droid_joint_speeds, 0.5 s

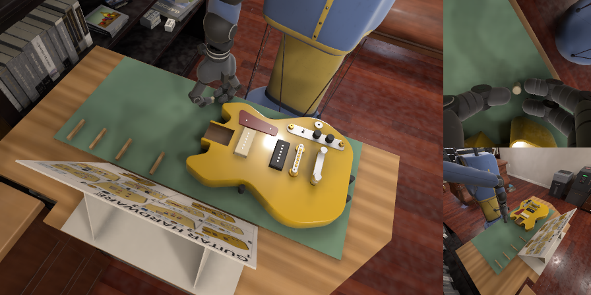R joints 119 26 -118 119 -66 16 25, 645 -69 19, 0 -1 -100, -91 42 0, 16, tips 0 -20 158, 15 19 161, -15 19 160. Torso joints 553. Base. Camera 1154 244 716, -47 -24 -85, -56 82 8

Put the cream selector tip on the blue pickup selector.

[0.00, 0.00, 0.00, 0.00, 0.00, 0.00, -0.02, 0.99, 0.000, 0.010, 0.002, 0.000, -0.015, -0.002, 0.000, -0.018, 0.000, 0.000, 0.000, 0.000, 0.000]
